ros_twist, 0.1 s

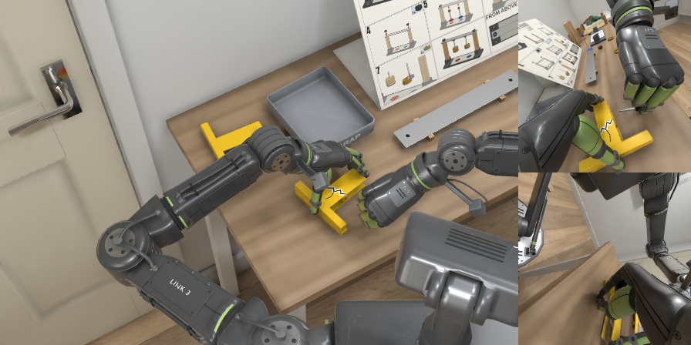R 374 63 825, 30 37 -88, -70 71 6, 2, tips 17 34 124, 16 56 126, 7 45 63, -10 43 56, -22 42 51. L 431 118 829, -15 -17 -97, -66 75 -3, 96, tips 15 17 121, 21 -108 123, 5 -105 126, -12 -102 122, -28 -101 104. Base. Camera -382 176 2139, 55 6 -84, 2 -100 -6

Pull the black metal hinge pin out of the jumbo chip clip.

right_twist: {linear: {x: 0.000, y: 0.000, z: 0.000}, angular: {x: 0.00, y: 0.00, z: 0.00}}
right_gripper: {position: 0.000}
right_thumb: {thumb_x: 0.000, thumb_y: 0.000, thumb_z: 0.000}
right_index: {index_x: 0.000, index_y: 0.000, index_z: 0.000}
right_middle: {middle_x: 0.000, middle_y: 0.000, middle_z: 0.000}
right_ring: {ring_x: 0.000, ring_y: 0.000, ring_z: 0.000}
right_little: {little_x: 0.000, little_y: 0.000, little_z: 0.000}
left_twist: {linear: {x: 0.000, y: -0.001, z: 0.023}, angular: {x: 0.00, y: 0.00, z: 0.00}}
left_gripper: {position: 0.093}
left_thumb: {thumb_x: 0.000, thumb_y: 0.000, thumb_z: 0.000}
left_index: {index_x: 0.000, index_y: 0.000, index_z: 0.000}
left_middle: {middle_x: 0.000, middle_y: 0.000, middle_z: 0.000}
left_ring: {ring_x: 0.000, ring_y: 0.000, ring_z: 0.000}
left_little: {little_x: 0.000, little_y: 0.000, little_z: 0.000}
cmd_vel: {linear: {x: 0.000, y: 0.000}, angular: {z: 0.00}}
